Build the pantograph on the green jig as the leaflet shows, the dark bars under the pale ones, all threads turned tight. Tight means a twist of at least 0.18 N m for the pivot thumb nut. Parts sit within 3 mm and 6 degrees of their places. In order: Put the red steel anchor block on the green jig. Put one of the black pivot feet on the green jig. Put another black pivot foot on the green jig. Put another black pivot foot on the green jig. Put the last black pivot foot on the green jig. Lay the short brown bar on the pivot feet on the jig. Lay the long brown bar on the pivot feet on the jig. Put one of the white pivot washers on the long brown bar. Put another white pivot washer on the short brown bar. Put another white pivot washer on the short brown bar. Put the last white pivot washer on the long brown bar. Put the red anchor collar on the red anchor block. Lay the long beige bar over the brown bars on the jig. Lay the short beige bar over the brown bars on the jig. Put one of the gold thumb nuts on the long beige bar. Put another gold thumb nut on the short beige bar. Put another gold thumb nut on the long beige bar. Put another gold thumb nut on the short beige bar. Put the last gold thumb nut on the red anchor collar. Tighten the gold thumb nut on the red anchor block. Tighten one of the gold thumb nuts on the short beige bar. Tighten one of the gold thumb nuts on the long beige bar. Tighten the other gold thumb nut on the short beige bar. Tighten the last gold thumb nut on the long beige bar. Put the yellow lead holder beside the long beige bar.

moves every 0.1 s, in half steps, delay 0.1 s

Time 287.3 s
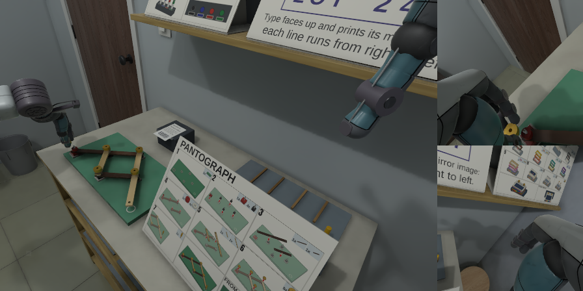C535 R549521296500600500600500507119t521486652i530630654m506630655e565496192 L369630434501600502548501412016t522462653i534426655m509424654e291574335

L517506510503500495500
L514510509503500495500
L509510504
L502510501
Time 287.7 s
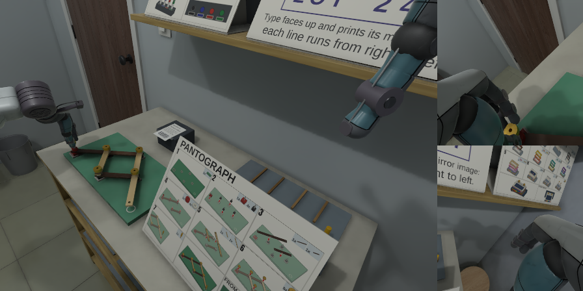C535 R549521296500600499600500507119t521486652i530630654m506630655e565496192 L372632436504600504548501412016t522462653i534426655m509424654e292575337

L500508500
L500508500
L500506500
hold
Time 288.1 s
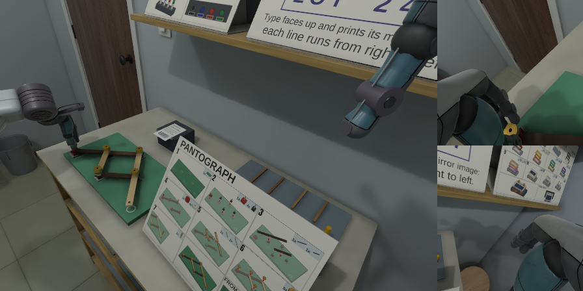C535 R549521296500600500600500507119t521486652i530630654m506630655e565496192 L372633436504600504548501412016t522462653i534426655m509424654e292575337

hold
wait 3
L500502500t501489497i498507498
L500506500t501488497m499504499
L500506500e501510498
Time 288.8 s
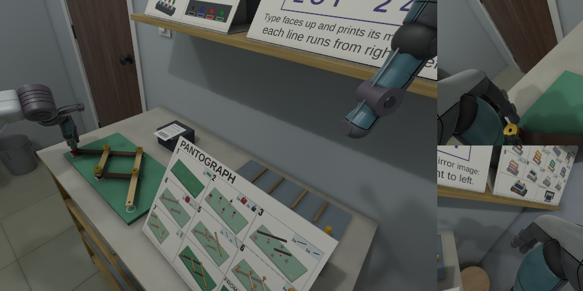C535 R549521296500600500600500507119t521486652i530630654m506630655e565496192 L372634436504600504548501412016t522462653i534426655m509424654e292575337

L500504500500506500500e496504491
L500504500500542500500e483494463
L500504500500578500500
L496502499500592498500e469464437
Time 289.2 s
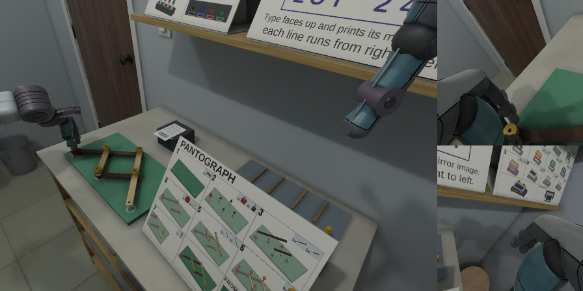C535 R549521296500600499600500507119t521486652i530630654m506630655e565496192 L372635436504600503530501405016t522462653i534426655m508424654e291575334

L496502499500590498500
L496502501499582496500e482450473
L496502501499572496500t500490498
L496502501501564496500e497456503
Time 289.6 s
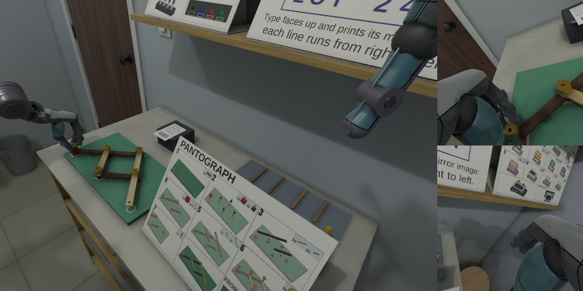C535 R549521296500600500600500507119t521486652i530630654m506630655e565496192 L372635436505600499470501405016t523461653i534425655m508424654e286565326

L496502501501562498500t500491498m500503499e503442520
L496502501500562498500i499506498
L497502503500560498500t500492498m501502499
L499504502500560498500t500493498
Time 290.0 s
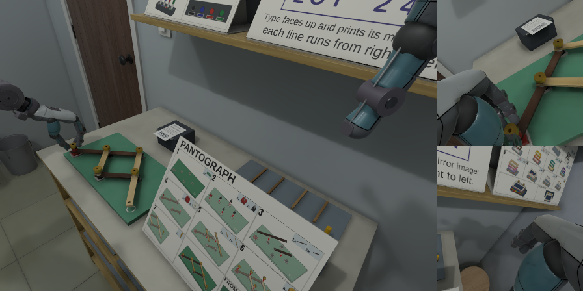C535 R549521296500600500600500507119t521486652i530630654m506630655e565496192 L371635436505600498432502427016t523461653i534425655m508424654e286554329

L499502502498566499500t499493498e515548529
L499502502498574500500
L499502504498582500500t499492498e533544562
L501502504498592500500t500491498i499507498
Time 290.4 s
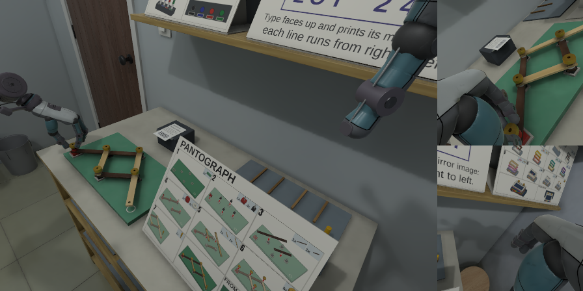C535 R549521296500600500600500507119t521486652i530630654m506630655e565496192 L371635436503600497406502467016t522461653i534425655m509423654e288562335

L500502502498600500500m499504499
L501502504498604500500e559492603
L501502504497606503500
L501502504497606503500
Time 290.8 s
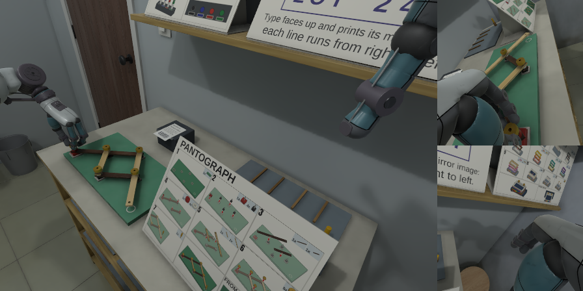C535 R549521296500600500600500507119t521486652i530630654m506630655e565496192 L371635436501600496407502535016t522461653i534425655m508424654e298565351

L503502503497606503500e571472594
L502502501499606502500
L503502503499596504500t500493498i499506498m500502499
L502502501499560504500
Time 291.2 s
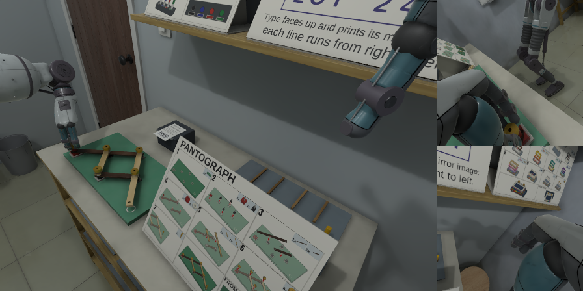C535 R549521296500600500600500507119t521486652i530630654m506630655e565496192 L371635436499600498455502589016t522461653i534425655m508424654e310560369

hold
L498502500499504502500
Lt500491497i498506498m500503499
Lt500490497i498507498
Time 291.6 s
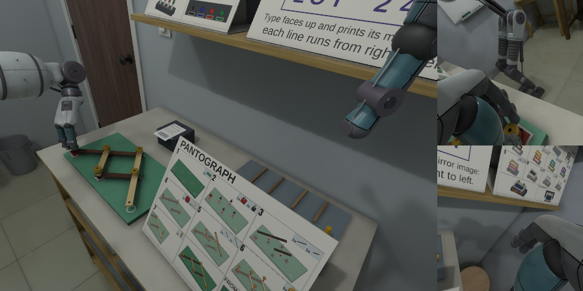C535 R549521296500600500600500507119t521486652i530630654m506630655e565496192 L371635437497600497472502596016t522461653i534426655m508423654e315557374

Lm500504499
Lt500489497i499508497
Lt500491498i499507498
L500502502500490500500t500496499i499503499m500502499
L500502500500474500500t500501500i500499500m500499500e489514488
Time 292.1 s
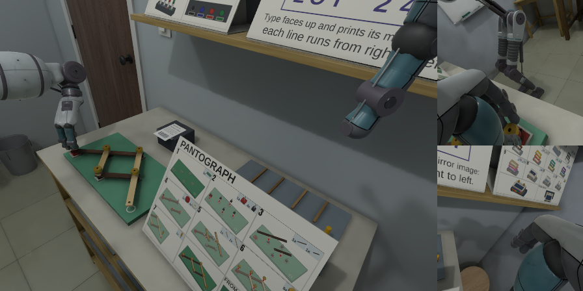C535 R549521296500600500600500507119t521486652i530630654m506630655e565496192 L371635437496600497471502596016t522461653i534425655m508424654e315557374

L498502500500446500500
L498502500502418500500i500499500m500499500
L496502499502400500500t500501500i500499500m500499500e437526422
L497500497503396497500t500502500i499497500m500498500
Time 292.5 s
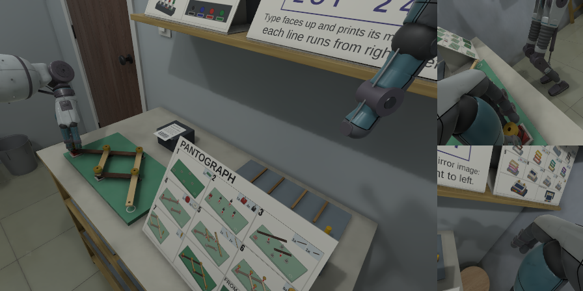C535 R549521296500600499600500507119t521486652i530630654m506630655e565496192 L371635437496600496433501574019t522462653i534424655m508421654e310560369

L497500497503396497500t500503500i499496500m500497500e432530401
L498498499503396497500t500501500
L500500498503396497500i500499500m500499500e438510393
L500498498505396497500t500501500i500498500
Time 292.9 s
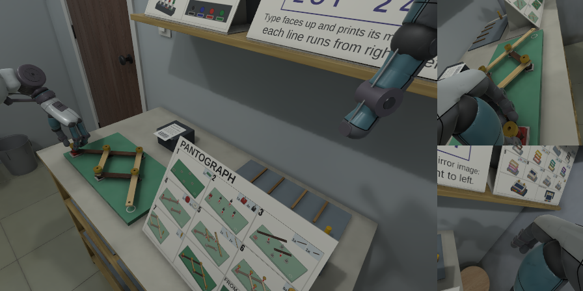C535 R549521296500600500600500507119t521486652i530630654m506630655e565496192 L371635436499600496401500510025t521465653i533420655m508418654e297564351

L499498496505408497500e455482414
L501496496506420499500
L501500498504428499500m501500500e477458454
L502500500504434499500
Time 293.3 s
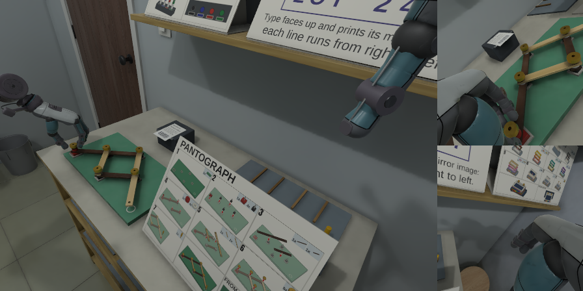C535 R549521296500600500600500507119t521486652i530630654m506630655e565496192 L371635436501600497414500449027t521465653i533418655m508418654e288560334

L502500500504440499500e488456476
L501500498502444501500e491482479
L501500498502444501500e494506483
L502500500502440501500
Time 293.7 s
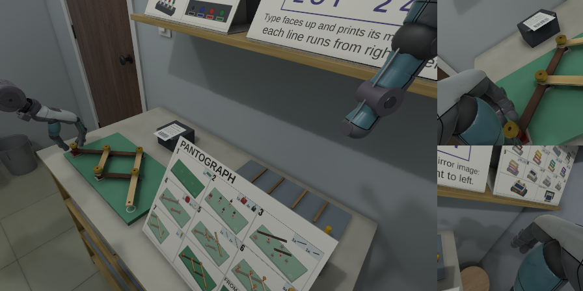C535 R549521296500600499600500507119t521486652i530630654m506630655e565496192 L371636436502600498442500418027t521465653i533418655m509418654e286552330

L502500500502438501500e498532492
L502500500502436501500
L502498501502426501500e509554514
L502500501500414502500e521552536
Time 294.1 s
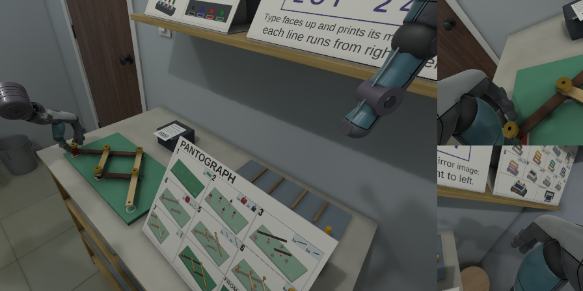C535 R549521296500600500600500507119t521486652i530630654m506630655e565496192 L372636435502600500483500401027t521465653i533418655m509418654e286558328

L502498501501404504500
L502500501499402504500e542528585
L502498501499426506500
L500498502
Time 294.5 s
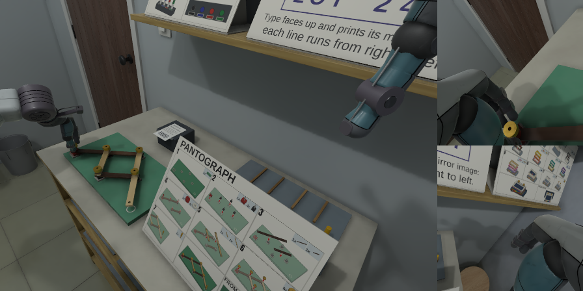C535 R549521296500600500600500507119t521486652i530630654m506630655e565496192 L372636436503600500547499412027t521466653i533418655m509418654e291566338

L500500500499492504500
hold
Li500502500m500501500
Lt500497501i500505500m500504500
